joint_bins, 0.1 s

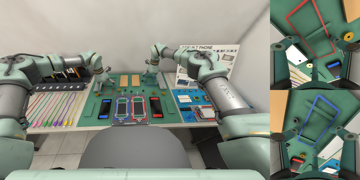R joints 94 11 -113 46 -98 91 -85, 654 -132 27, 0 1 -100, 1 -100 -1, 87, tips 0 -52 146, 45 26 146, -45 26 146. L joints 95 35 -110 81 -104 85 -70, 574 217 17, 0 -7 -100, 2 -100 7, 94, tips 0 55 146, 47 -28 146, -48 -28 147. Torso joints 287. Base. Head 0 48. Camera 106 1 517, 67 0 -75, 0 -100 0

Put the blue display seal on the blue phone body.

128 128 127 131 126 126 133 158 128 128 128 128 128 128 128 128 128 128 128 128 128 128 128 128 168 128 128 128 128 128 128 128 128 128 128 128 128 128 128 128
